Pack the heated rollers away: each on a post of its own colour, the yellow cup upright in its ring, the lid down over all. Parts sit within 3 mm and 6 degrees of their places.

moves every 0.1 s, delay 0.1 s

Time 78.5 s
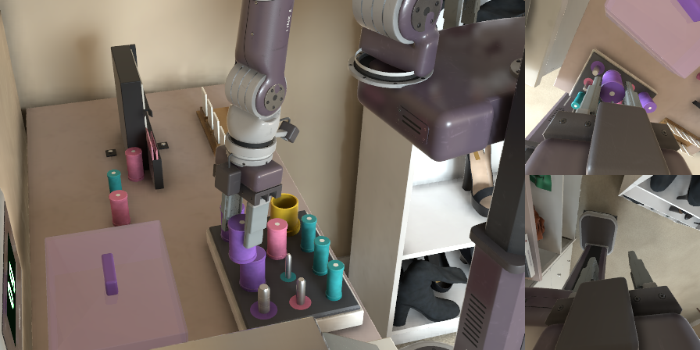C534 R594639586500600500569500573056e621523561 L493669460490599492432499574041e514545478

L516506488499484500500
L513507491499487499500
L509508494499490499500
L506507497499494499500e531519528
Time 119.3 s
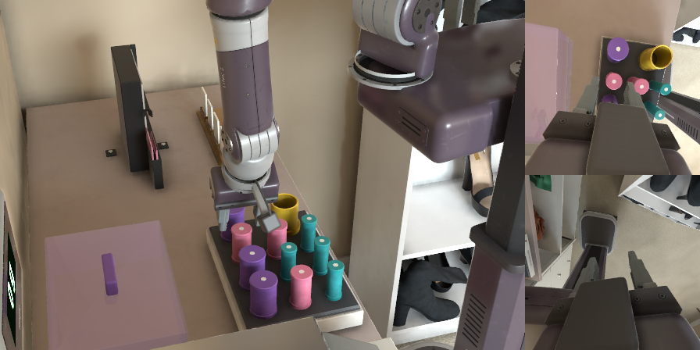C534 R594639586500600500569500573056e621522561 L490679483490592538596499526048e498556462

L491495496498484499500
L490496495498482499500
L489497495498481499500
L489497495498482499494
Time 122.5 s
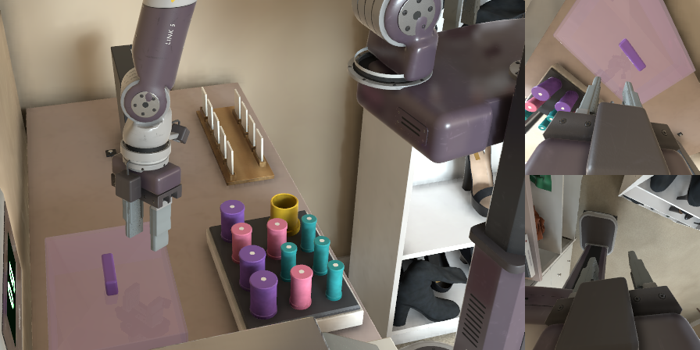C534 R594639586500600500569500573056e621522561 L456674464494599491418500557042e489555482

L491498496502482499500
L492499497502482499500
L492499497502482499500
L491499496502481500500
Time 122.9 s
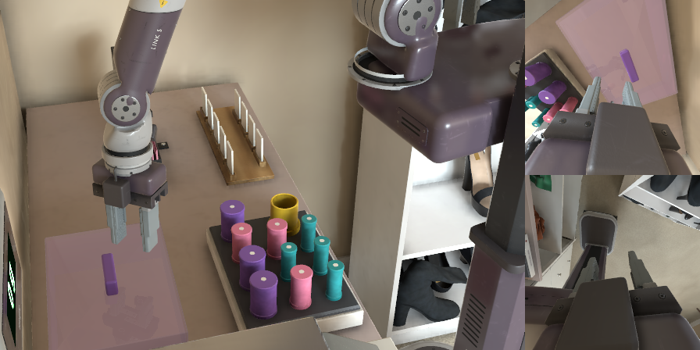C534 R594639586500600500569500573056e621522561 L452674462498600493405500532042e487557481

L491498496502481500500
L492499497502482500500
L491499497502482500500
L492499497502482500500
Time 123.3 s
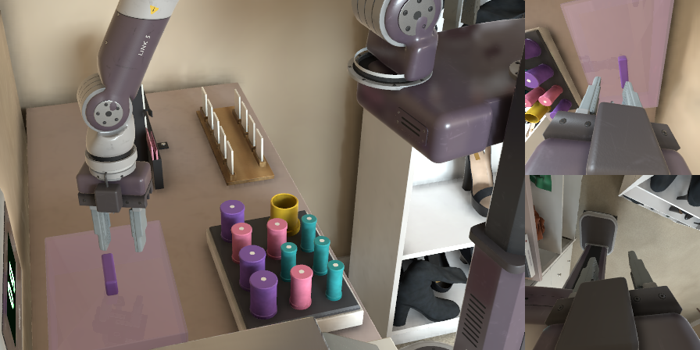C534 R594639586500600500569500573056e621522561 L448674461500600497400500503042e485560480

L492500497501484500500
L493501497501486501500
L495501498501490501500
L497503499501493500500
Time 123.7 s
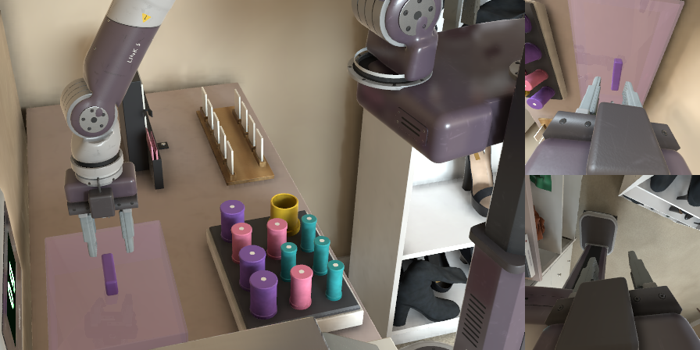C534 R594639586500600500569500573056e621522561 L444674459501600499402501478042e484563478

L499503500
L500502500
L501501500500500501500
hold
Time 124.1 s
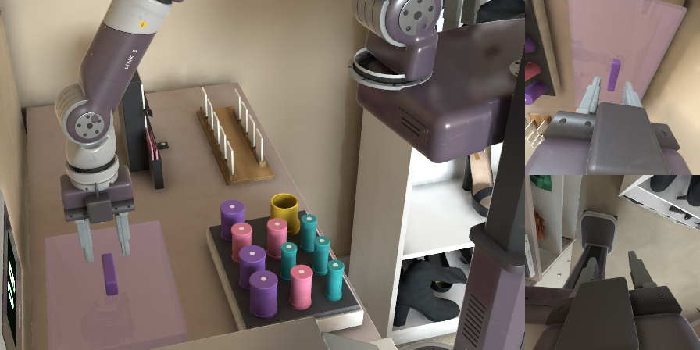C534 R594639586500600500569500573056e621522561 L443676459501600500404501472042e483565478

hold
hold
L500509501
L499518502
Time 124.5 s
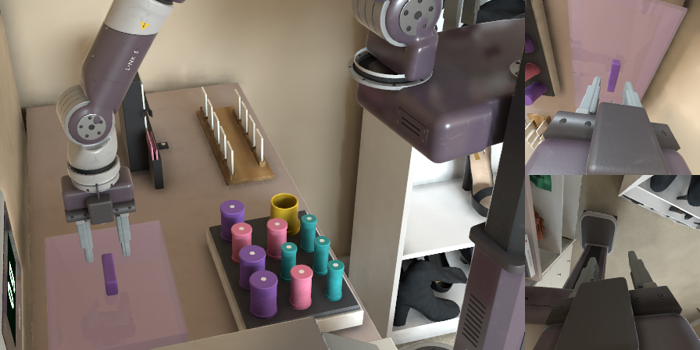C534 R594639586500600500569500573056e621522561 L443676459500600500404500472042e483565477

L499522502
L500522501
L500516500
L501509500
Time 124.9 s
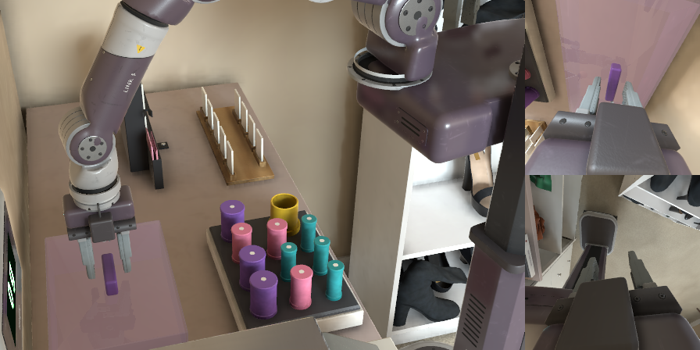C534 R594639586500600500569500573056e621522561 L442686459501600501404501472042e481573477

hold
hold
hold
L500499500500500500460
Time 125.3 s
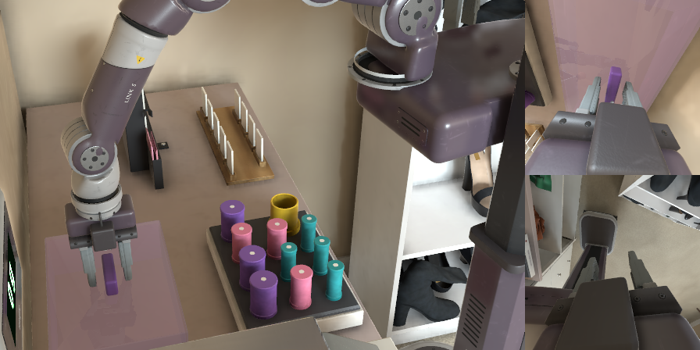C534 R594639586500600500569500573056e621522561 L442688459500600500404500472042e480575476

L500499500500500500460
L501499501500500500460
hold
L501498501
